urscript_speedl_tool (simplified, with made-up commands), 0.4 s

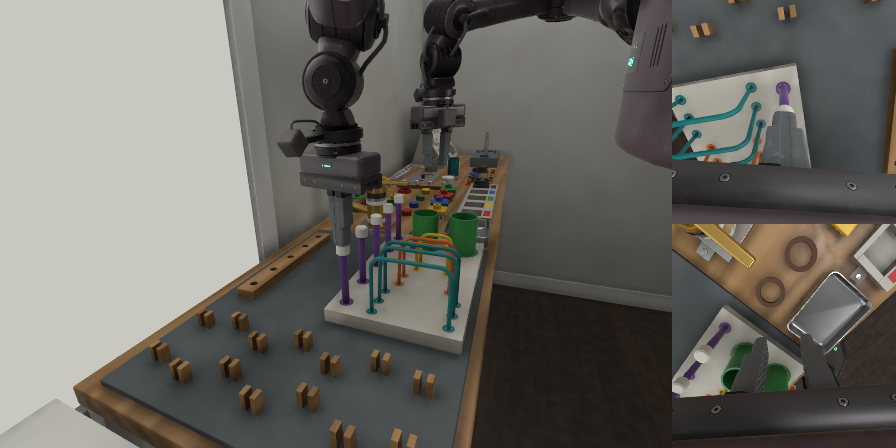R 219 138 787, 0 100 0, 95 0 32, 30. L 0 184 470, 0 100 0, -75 0 66, 0. Base. Camera 327, -2 33 94, 100 5 0

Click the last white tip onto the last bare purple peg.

right: speedl(in_tool([-0.001, 0.002, -0.001, 0.00, 0.00, 0.00]), a=5)
right: rq_move(185)
left: speedl(in_tool([0.005, -0.002, -0.074, 0.00, 0.00, 0.00]), a=5)
left: rq_move(255)
set_base([0.000, 0.000, 0.000])
